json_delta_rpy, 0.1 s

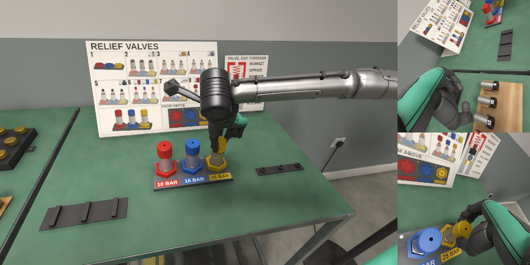R 474 -238 96, 1 1 -100, 62 -78 0, 28, tips 12 26 124, 25 68 125, 5 70 125, -10 43 56, -22 42 51. L 522 361 152, 0 0 -100, -51 86 0, 13, tips 17 -27 107, 17 -67 108, 6 -43 74, -10 -41 66, -22 -40 59. Base. Head -22 31. Camera 151 -33 433, 71 -32 -63, -37 -93 6

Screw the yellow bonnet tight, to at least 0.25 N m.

{"right": {"grip": 0.16, "thumb": {"thumb_x": -6.5, "thumb_y": -14.1, "thumb_z": 3.1}, "index": {"index_x": 3.0, "index_y": 7.1, "index_z": 2.0}, "middle": {"middle_x": 1.0, "middle_y": 8.1, "middle_z": 2.1}}}
